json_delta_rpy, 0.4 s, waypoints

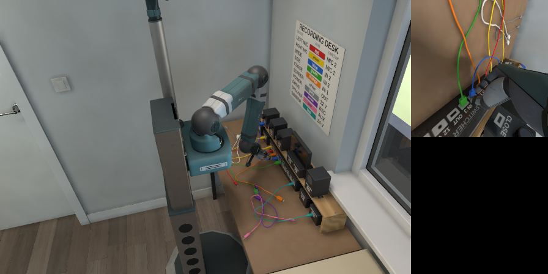R 424 208 71, 80 -18 -58, -3 94 -35, 4, tips 15 33 124, 16 60 126, 7 44 74. Base. Camera -81 -1004 1219, 11 79 -60, 98 -20 -9

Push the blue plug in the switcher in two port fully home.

{"arm": {"position": {"x": 7.7, "y": 21.9, "z": -22.5}, "rotation": {"roll": 2.9, "pitch": 0.0, "yaw": -0.6}, "thumb": {"thumb_x": -0.8, "thumb_y": 0.3, "thumb_z": 0.1}, "index": {"index_x": -0.4, "index_y": -0.2, "index_z": 0.1}, "middle": {"middle_x": 0.0, "middle_y": -0.1, "middle_z": -0.2}}}
